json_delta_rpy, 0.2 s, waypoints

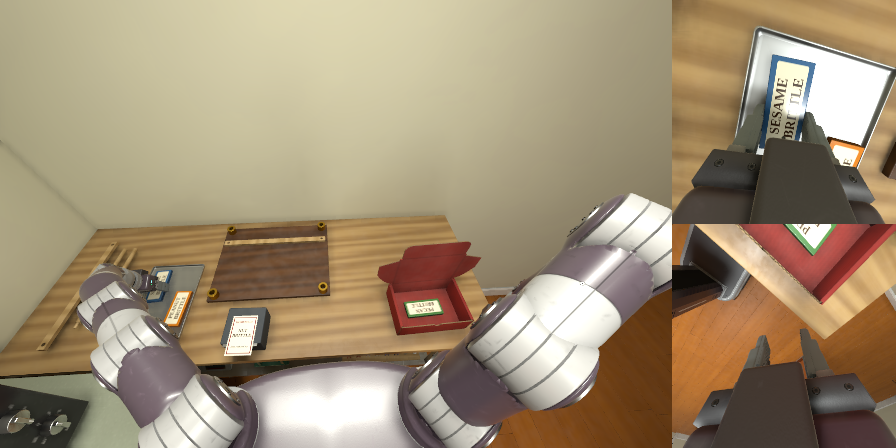R 210 -431 152, 0 -1 -100, 77 -64 0, 45. L 510 606 22, 34 1 -94, 3 -100 0, 54. Base. Camera 21 -6 847, 67 -6 -74, -9 -100 0

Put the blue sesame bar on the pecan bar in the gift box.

{"right": {"position": {"x": -0.1, "y": 0.1, "z": 0.1}}, "left": {"position": {"x": 0.3, "y": -0.2, "z": 38.1}, "rotation": {"roll": 0.1, "pitch": -0.1, "yaw": 0.0}, "grip": 0.53}, "base": {"forward": 0.0, "left": 0.1, "turn_left": 0.0}}
